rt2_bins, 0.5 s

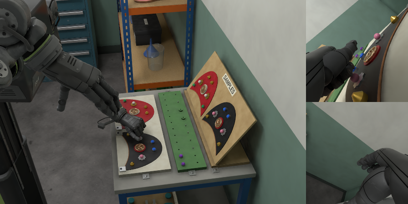R 365 -390 546, 0 0 -100, 100 0 0, 81, tips 13 -10 103, 18 89 104, 3 90 105, -11 90 102, -24 88 86. L 403 105 -1, 53 -19 -83, -63 56 -53, 0, tips 46 -84 66, 19 -39 47, 4 -38 44, -10 -35 39, -24 -37 42. Base. Camera 517 -872 923, -5 80 -60, 100 5 -2

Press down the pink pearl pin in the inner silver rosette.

0 127 128 128 128 128 128 0 128 128 128 128 128 128 128 128 128 128 128 128 128 128 128 127 125 117 128 128 128 255 128 128 128 128 128 128 128 128 128 128 128 128 127 128 128 128 128 128
